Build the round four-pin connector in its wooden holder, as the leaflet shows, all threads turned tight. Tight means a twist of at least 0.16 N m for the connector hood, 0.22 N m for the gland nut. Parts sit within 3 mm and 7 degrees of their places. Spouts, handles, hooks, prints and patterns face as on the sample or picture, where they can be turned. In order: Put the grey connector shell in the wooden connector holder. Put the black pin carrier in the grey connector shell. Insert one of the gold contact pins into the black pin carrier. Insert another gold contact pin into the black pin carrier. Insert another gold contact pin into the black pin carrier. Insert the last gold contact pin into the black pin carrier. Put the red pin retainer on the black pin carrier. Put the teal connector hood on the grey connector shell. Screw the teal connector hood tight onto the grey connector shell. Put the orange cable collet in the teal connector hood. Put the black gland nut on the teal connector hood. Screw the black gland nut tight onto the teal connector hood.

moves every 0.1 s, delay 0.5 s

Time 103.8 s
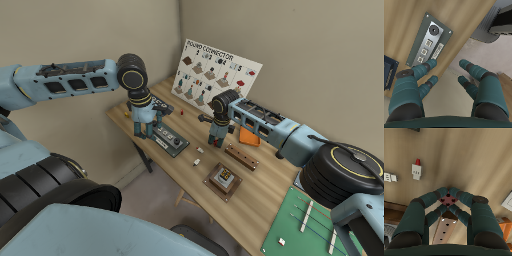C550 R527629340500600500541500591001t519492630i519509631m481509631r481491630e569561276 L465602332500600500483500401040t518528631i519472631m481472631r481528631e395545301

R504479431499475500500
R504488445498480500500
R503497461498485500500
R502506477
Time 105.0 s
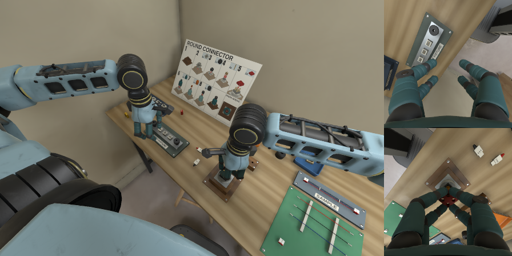C550 R530615302500600500491500600001t519492630i519509631m481509631r481491630e597554264 L465603332500600500483500401040t518528631i519472631m481472631r481528631e395545301

Rt499507497i501486494m501486493r501513495
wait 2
R500500498
R499501498500499499500
hold
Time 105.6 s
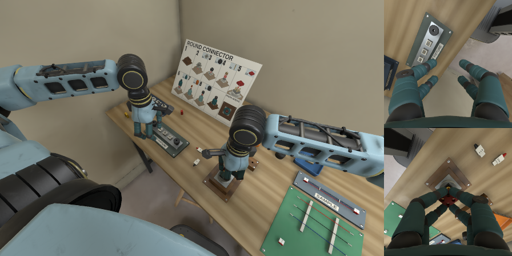C550 R530615302500600500491500600001t519492630i519509631m481509631r481491630e597554264 L465603332500600500483500401040t518528631i519472631m481472631r481528631e395545301

R500502499
R500502499
R500503499
R500503499i501486494m501486494r501514494
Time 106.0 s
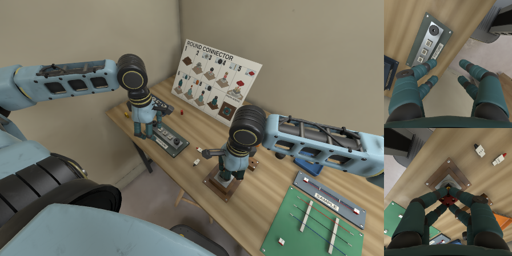C550 R530615301500600500491500600001t519492630i519509631m481509630r481490631e596554264 L465603332500600500483500401040t518528631i519472631m481472631r481528631e395545301

R500503499
R500503499
hold
R501502499
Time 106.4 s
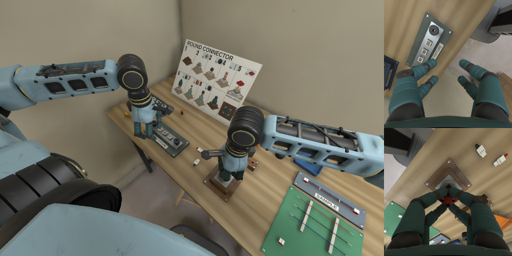C550 R529616301501600500490500600001t519492630i519509631m481509630r481490631e596555265 L465603332500600500483500401040t518528631i519472631m481472631r481528631e395545301

R501502499
R501503498
R500504498
R500505498
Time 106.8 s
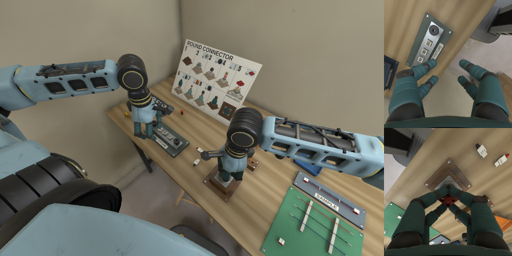C550 R529617302501600500490500600001t519492630i519509631m481509631r481490631e596555265 L465603332500600500483500401040t518528631i519472631m481472631r481528631e395545301

R500506499
R500506499
R500505499i501486493m501486493r501514493
R501504499
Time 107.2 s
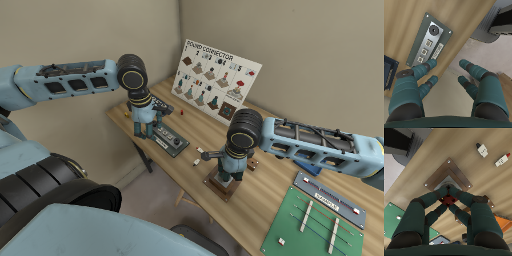C550 R530618302501600500490500600001t519492630i519509631m481509631r481490631e596556265 L465603332500600500483500401040t518528631i519472631m481472631r481528631e395545301

hold
Ri501486493m501486493r501514493
Ri501487494m501486494r501514494
Ri501487494m501486494r501514494
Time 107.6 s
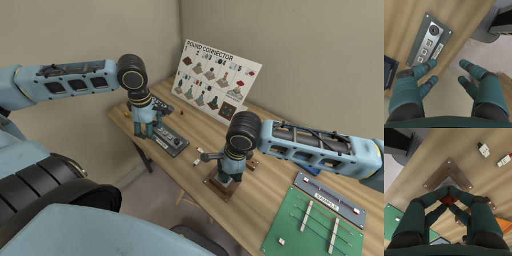C550 R529620302500600500490500600001t519492630i519509631m481509631r481490631e596557265 L465603332500600500483500401040t518528631i519472631m481472631r481528631e395545301

Ri501487494m501486494r501514494
Rt499506497i501490495m501489495r501510495
Rt500502500i500497499m500496499r500504499
Rt500499500i500501500m500501500r500499500
Rt500497500i500503500m500503500r500497500
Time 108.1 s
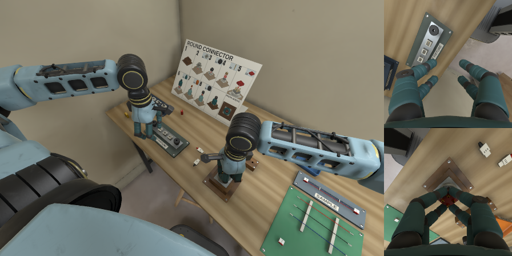C550 R530621302500600500490500600001t519492630i519509631m481509631r481490631e596557265 L465603332500600500483500401040t518528631i519472631m481472631r481528631e395545301

Rt500495500i500505500m500505500r500495500
Rt500494500i500505500m500506500r500495500
Rt500494500i500505500m500506500r500495500
Rt500497500i500503500m500503500r500498500
Ri500501500m500501500
hold
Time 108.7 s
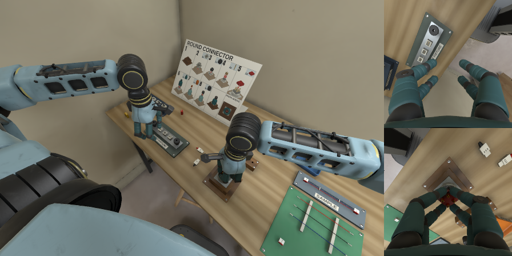C550 R530621302501600500490500600005t519490631i519511631m481511631r481488631e596557265 L465603332500600500483500401040t518528631i519472631m481472631r481528631e395545301

hold
R500487498t500488500i500513500m500512500r500488500
R501476498t500478500i500522500m500521500r500478500e503486499
R508470496m500520500r500480500
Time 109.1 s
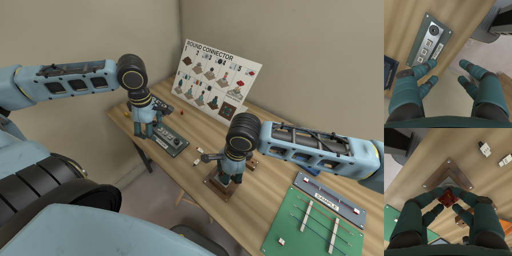C550 R530621302500600500490500600016t519484631i519516631m481517631r481483631e596557265 L465603332500600500483500401040t518528631i519472631m481472631r481528631e395545301

R518472493500499500500
R536480486500498500500
R553489480
R568495472500497500500
R575497467
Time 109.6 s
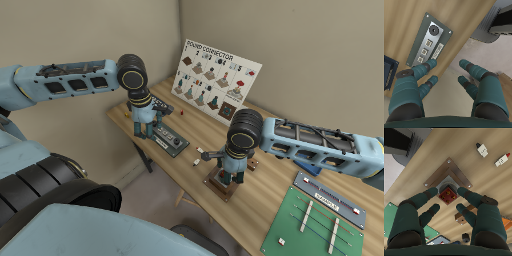C550 R530615301500600500490500600050t519466631i519532631m481532631r481468631e597554264 L465603332500600500483500401040t518528631i519472631m481472631r481528631e395545301

R578498462499497500500e545499426
R578498458499497500500e538498418
R577498455499497499500e530499413
R576498452499497499500e520502410
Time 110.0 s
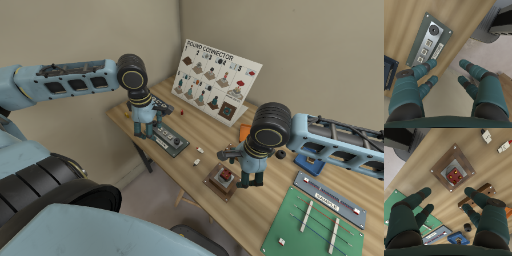C550 R545610296500600501488499599060t519462631i519538631m481537631r481463631e608552253 L465603332500600500483500401040t518528631i519472631m481472631r481528631e395545301

R574498449499497499500e510503407
R572498446499497499500
R569498443499497499500
R566498440499497499500
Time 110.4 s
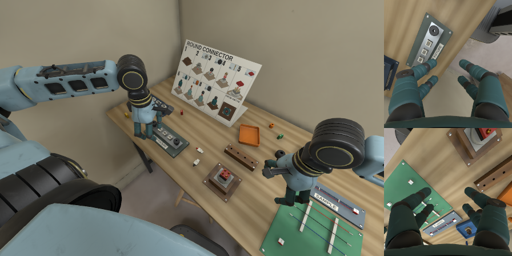C550 R569610284499600501485499599060t519462631i519538631m481537631r481463631e622552228 L464603332500600500483500401040t518528631i519472631m481472631r481528631e394545301

R564498438499497499500
R562498435499497499500
R559499432499497499500e459505432
R556499430499497499500e456506440
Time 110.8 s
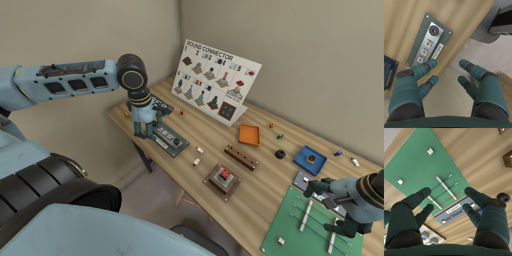C550 R593609268499600501481499598060t519462631i519538631m481537631r481463631e623553197 L464603333500600500483500401040t518528631i519472631m481472631r481528631e394545302

R554498428499497499500e456509450
R551498427499497499500
R546499427498497500500
R540500431
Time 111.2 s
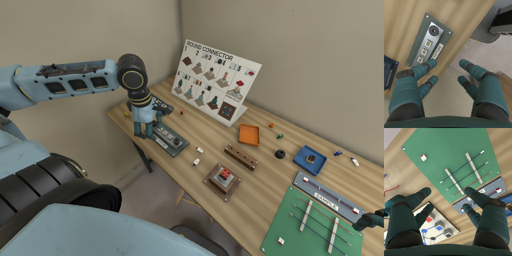C550 R613608249499600501478499597060t519462631i519538631m481537631r481463631e613554172 L464602333500600500483500401040t518528631i519472631m481472631r481528631e394545302

R531505444499498499500
R521512460
R512516476499499499500e490503494
R505517488
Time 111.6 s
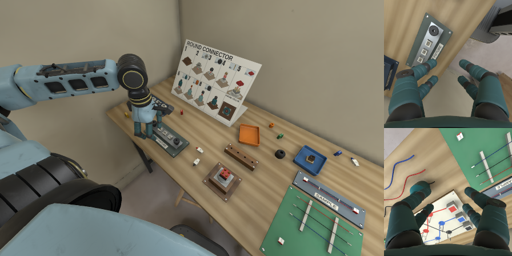C550 R630608226499600501474499597060t519462631i519538631m481537631r481463631e599556156 L464603333500600500483500401040t518528631i519472631m481472631r481528631e395545302

R502512496
hold
hold
hold
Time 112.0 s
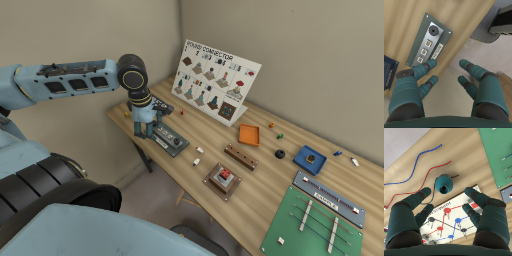C550 R639610212500600501472499596060t519462631i519538631m481537631r481463631e592556151 L464603333500600500483500401040t518528631i519472631m481472631r481528631e395545302

hold
hold
hold
R499500500
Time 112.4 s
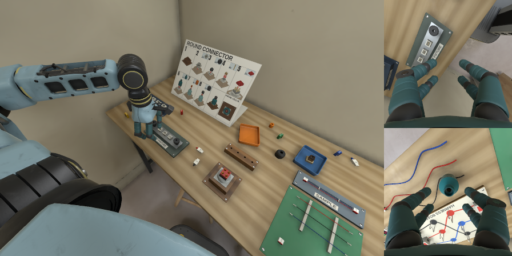C550 R639614211500600500472500596060t519462631i519538631m481537631r481463631e592557151 L464603333500600500483500401040t518528631i519472631m481472631r481528631e395545302

hold
hold
R499499500
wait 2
R498504500500495500500t500503500i500496500m500496500r500504500
R497510500500490500500t500506500i500490499m500491499r500509499
R496519500500487500500t500503500i500496500m500496500r500504500
R496527500500486500500t500499500i500501500m500502500r500498500
R497532499500490500500
R498533499m500504500e503502502
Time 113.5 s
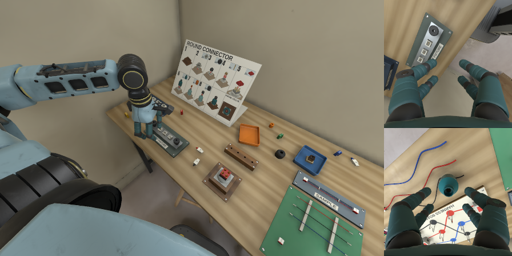C550 R639614211500600500471500596059t519462631i519538631m481537631r481463631e592557151 L464603333500600500483500401040t518528631i519472631m481472631r481528631e395545302

R499528499e503503502
R500521499e502503501
R500512500
hold
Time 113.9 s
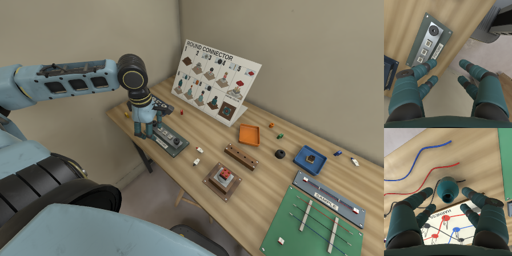C550 R638622211500600500458500591054t519464631i519534631m481535631r481465631e592556151 L464603333500600500483500401040t518528631i519472631m481472631r481528631e395545302

hold
R499500499
hold
hold
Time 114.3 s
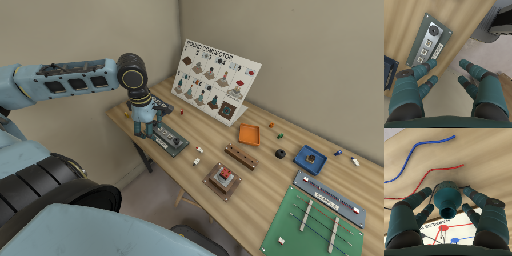C550 R638629211500600500456500590056t519463631i519536631m481536631r481464631e593556152 L464602333500600500483500401040t518528631i519472631m481472631r481528631e395545302

Rt500505500i500495500m500495500r500505500
hold
Rt500505500m500495500r500505500
Rt500505500i500495500m500495500r500505500
Rt500505500i500495500m500495500r500505500
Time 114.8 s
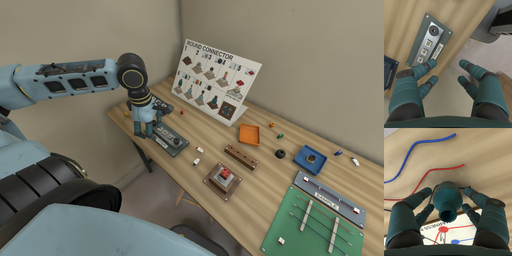C550 R638629211500600500457500590056t519463631i519536631m481536631r481464631e593556152 L464602333500600500483500401040t518528631i519472631m481472631r481528631e395545302

Rt500505500i500495500m500495500r500505500
Rt500505500i500495500m500495500r500505500
Rt500499500i500501500m500499500r500505500
Rt500507498i500488497m500488497r500512497
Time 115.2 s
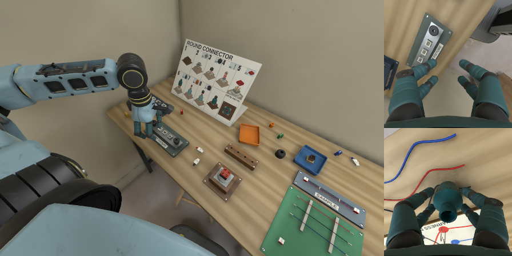C550 R638629211500600500457500590046t519469631i519531631m481532631r481468631e593556152 L464602333500600500483500401040t518528631i519472631m481472631r481528631e395545302

Rt500515495i500476492m500476492r500523492
Rt500520493i500469488m500469488r500529488
Rt500514497i500477493m500477493r500522493
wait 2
R499487500r500522493
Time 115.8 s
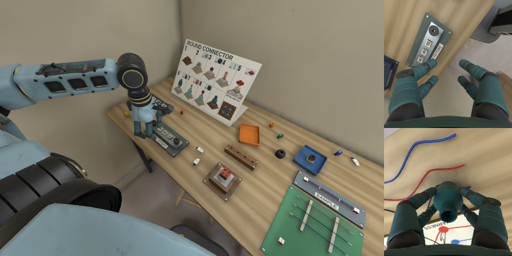C550 R638629211500600500457500590037t519474630i519527631m481527631r481474631e593556152 L464602333500600500483500401040t518528631i519472631m481472631r481528631e395545302

R499473501500499500500
R496457507500494500500
R491450515500488500500t499514496i500476492m500476492r500523492e501499500
R481457532500476500500t499516495i500473490m500473490r500527490e512500508
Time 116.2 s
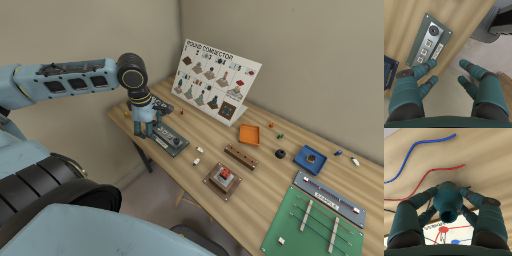C550 R638629211500600500457500590036t519474630i519527631m481526631r481474631e593556152 L464602333500600500483500401040t518528631i519472631m481472631r481528631e395545302

R472470548500464500500t499519494i500470488m500470488r500530488e523501516
R462482561500454500500t499520493i500468487m500469487r500531487e533500525
R456490568500448500500
R450493570500445500500
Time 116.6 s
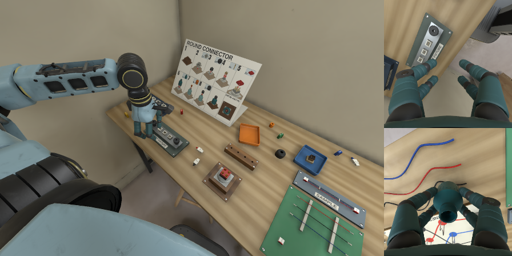C550 R637618213500600500452500588036t519474630i519527631m481526631r481474631e592555152 L464602333500600500483500401040t518528631i519472631m481472631r481528631e395545302

R447494570501443501500
R443494568501443501500
R440494565501443501500
R437494563501443501500
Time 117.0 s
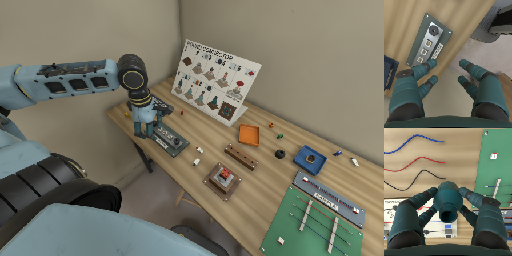C550 R627611230500600499419501558035t519475630i519526631m481526631r481474631e601556158 L464603333500600500483500401040t518528631i519472631m481472631r481528631e395545302

R435494560501443501500
R433494558501443501500
R430494555501443501500e511492591
R428494552501443501500e501491594
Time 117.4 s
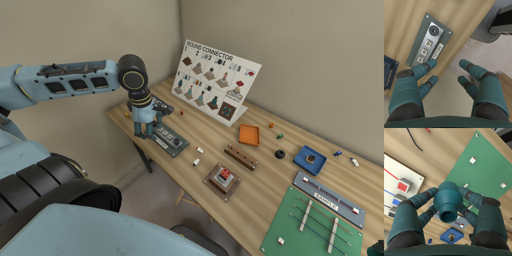C550 R610609252500600499400500499035t519475630i519526631m481526631r481474631e616554177 L464603333500600500483500401040t518528631i519472631m481472631r481528631e395545302

R426493549501442500500e490490595
R424493546501442501500e480493592
R422494543501443501500e471494588
R420494540501443501500e462495583
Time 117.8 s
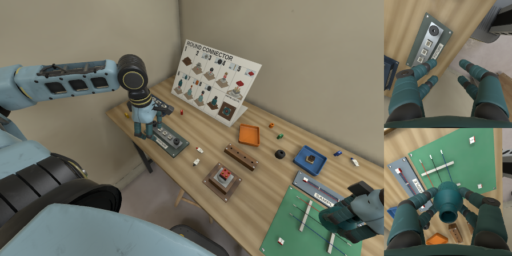C550 R589608271500600499420500440035t519475630i519526631m481526631r481474631e624552204 L464603333500600500483500401040t518528631i519472631m481472631r481528631e395545302

R420494537501444501500e454495577
R421494532501446501500e451497567
R427495527501450501500e449498557
R441500520501460501500
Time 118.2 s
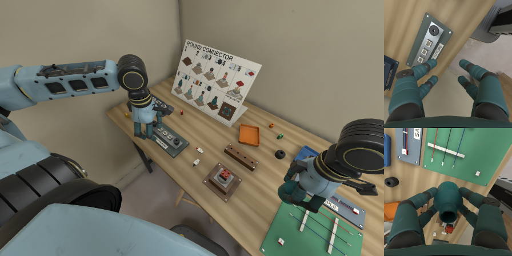C550 R565606287501600499472499404035t519475630i519526631m481526631r481474631e620550234 L464603332500600500483500401040t518528631i519472631m481472631r481528631e395545301

R458506513501471501500
R476511507501483501500
R490513503
R497510500
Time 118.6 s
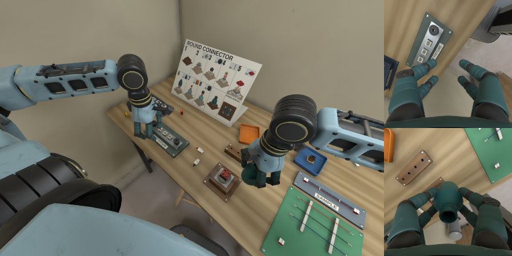C550 R540604298501600499532499405035t519475630i519526631m481526631r481474631e604548257 L464603332500600500483500401040t518528631i519472631m481472631r481528631e395545301

Rt500513496i500476492m500477492r500522492
Rt500512497i500477493m500478493r500521493
hold
hold
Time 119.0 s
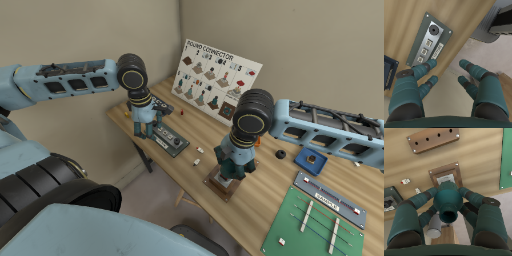C550 R529606302501600500555499417035t519475630i519526631m481526631r481474631e596549265 L465602332500600500483500401040t518528631i519472631m481472631r481528631e395545301

hold
hold
R502500498
hold
hold
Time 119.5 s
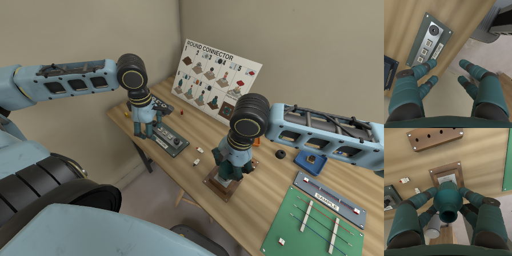C550 R529608302500600500556500417036t519474630i519527631m481526631r481474631e596550265 L465602332500600500483500401040t518528631i519472631m481472631r481528631e395545301

hold
hold
hold
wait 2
R500500499
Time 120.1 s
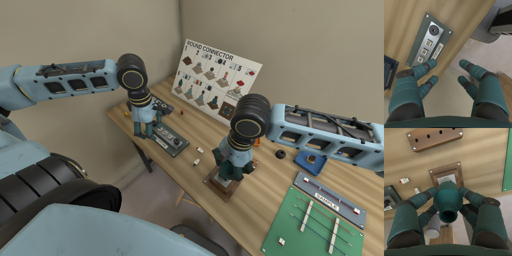C550 R529608302500600500556500417036t519474630i519527631m481526631r481474631e596550264 L465602332500600500483500401040t518528631i519472631m481472631r481528631e395545301

R500501500
R500503500
R501505500
R501506499
R501507498
R500507498
R500507499
R500507499
R500507499
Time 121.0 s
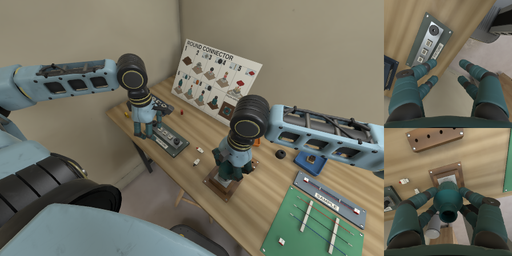C550 R529609302500600500556500417036t519474630i519527631m481526631r481474631e596551265 L465602332500600500483500401040t518528631i519472631m481472631r481528631e395545301

R500507499
R500507499
R501507498
R501507498
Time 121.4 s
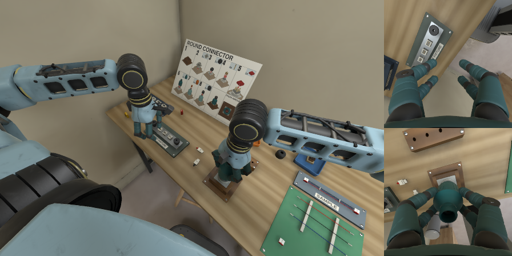C550 R529612302500600500556500417036t519474630i519527631m481526631r481474631e596552265 L465602332500600500483500401040t518528631i519472631m481472631r481528631e395545301

R501507498
R500507499
R500507499
R500507499
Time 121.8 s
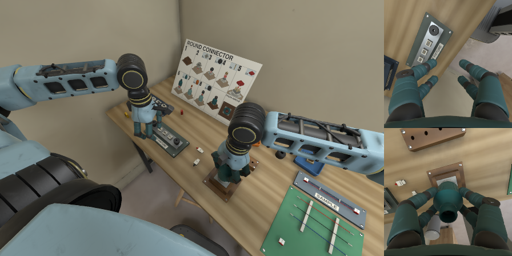C550 R529614302500600500556500417036t519474630i519527631m481526631r481474631e596553265 L465602332500600500483500401040t518528631i519472631m481472631r481528631e395545301

R500507499
R500506499
R501505499
Rt499513497i501477493m501478493r501522493
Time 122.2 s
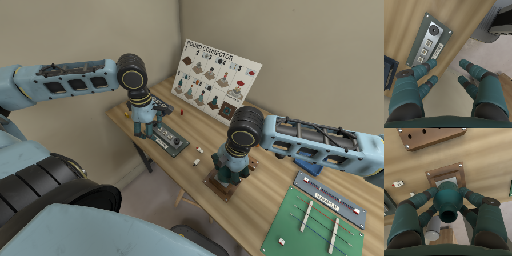C550 R529617302500600500556500417036t519474630i519527631m481526631r481474631e596555265 L465602332500600500483500401040t518528631i519472631m481472631r481528631e395545301

Ri501477493m501478493r501522493
Rt499514496i501475491m501476492r501523492
Rt499513497i501477493m501478493r501522493
Ri501477493m501478493r501522493
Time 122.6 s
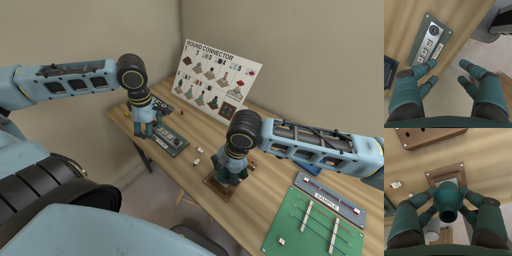C550 R529619302500600500556500417036t519474630i519527631m481526631r481474631e596556265 L465602332500600500483500401040t518528631i519472631m481472631r481528631e395545301

R500501499500504501500t499516495i501472490m501473490r501527490
R500501499500522501500t499518494i501469488m501470488r501530488
R500502499500543501500t500519494i501468487m501469488r501531487e500500500
R500502498500559500500i501468487m501469488r501531487
R500502498500566500500i501468487m501469487r501531487
R500502499500569500500
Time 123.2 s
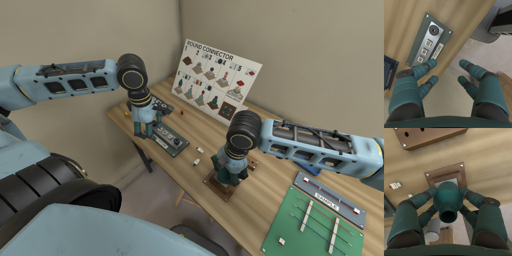C550 R530619302500600500555500417036t519474630i519526631m481526631r481474631e596556265 L465602332500600500483500401040t518528631i519472631m481472631r481528631e395545301

R500502499500570500500i501468487m501469488r501531487
R500502499500571500500t499519494i501468487m501470488r501531487e500502500
R500502499500571500500i501468487m501470488r501531487
R500502499500571501500i501469487m501470488r501531487
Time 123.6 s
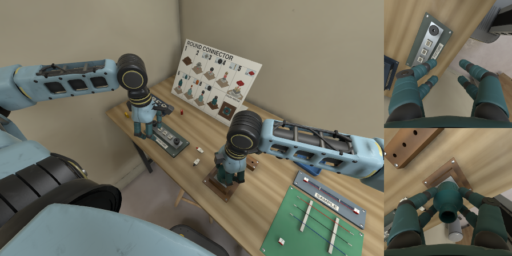C550 R529619302500600500504500400035t519475630i519526631m481526631r481474631e596556265 L465602332500600500483500401040t518528631i519472631m481472631r481528631e395545301

R500502499500570501500i501468487m501470488r501531487
R500502499500570501500i501469487m501470488r501531487
R500502499500570500500i501469487m501470488r501531487e501504499
R500502499500571500500i501469487m501470488r501531487
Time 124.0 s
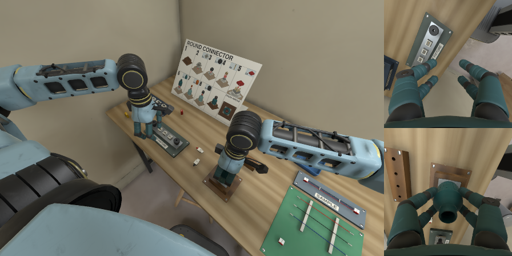C550 R529620302500600500433500426035t519475630i519526631m481526631r481474631e596557265 L465602332500600500483500401040t518528631i519472631m481472631r481528631e395545301

R500502499500571500500i501469487m501470488r501531487
R500502499500571501500i501469487m501470488r501531487
R500502499500570501500i501469487m501470488r501531487e501504499
R500502499500570501500i501469487m501470488r501531487
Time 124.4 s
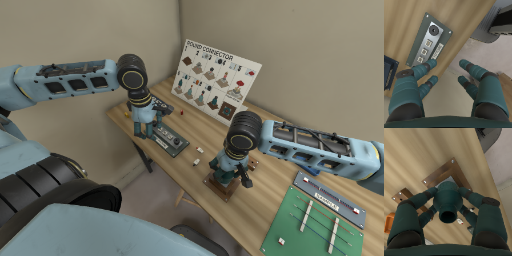C550 R529620302500600500400500494035t519475630i519526631m481526631r481474631e596559265 L464603332500600500483500401040t518528631i519472631m481472631r481528631e395545302

R500502499500570500500i501469487m501470488r501531487
R500502499500571500500i501469487m501470488r501531487
R500502499500571500500i501469487m502470488r502531487
R500502499500571501500i502469487m502470488r502531487e500506499
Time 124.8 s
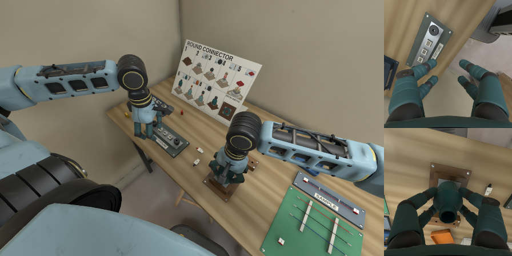C550 R530620302500600500425500566035t519475630i519526631m481526631r481474631e596560264 L465603332500600500483500401040t518528631i519472631m481472631r481528631e395545302

R500502499500570501500i502469487m502469488r502531487
R500501499500570500500i502469487m502469488r502531487
R500501499500570500500i502469487m502469488r502531487
R500502499500571500500i502469487m502469488r502531487
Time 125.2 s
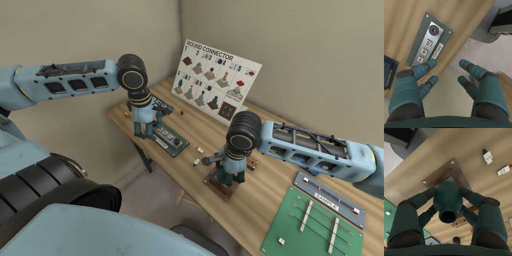C550 R530620302500600500494500600035t519475630i519526631m481526631r481474631e596562264 L464603332500600500483500401040t518528631i519472631m481472631r481528631e395545302

R500502499500571500500i502469487m502470488r502531487e500506499
R500501499500571500500i502469487m502469488r502531487
R500501499500567500500i502469487m502469488r502531487
R500501499500549500500i502469487m502469488r502531487
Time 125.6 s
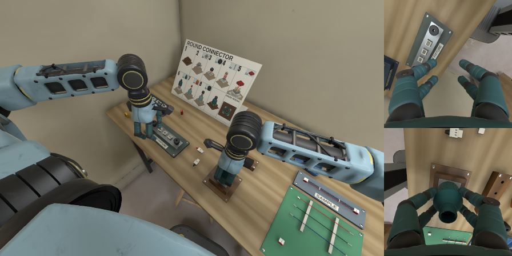C550 R529620302500600500565500576035t519474630i519526631m481526631r481474631e596564264 L464603332500600500483500401040t518528631i519472631m481472631r481528631e395545302

Ri502469487m502469488r502531487
Ri502469487m502469488r502531487
Ri502469487m502469488r502531487
Ri502469487m502469488r502531487
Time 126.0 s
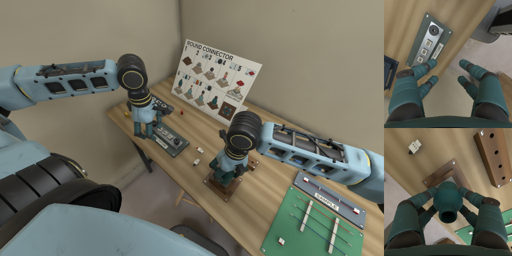C550 R529620302500600500600500508035t519475630i519526631m481526631r481474631e596565264 L464602332500600500483500401040t518528631i519472631m481472631r481528631e395545301

Ri502469487m502469488r502531487
R500499499i502469487m502469488r502531487
Ri502469487m502469488r502531487
Ri502469487m502469488r502531487
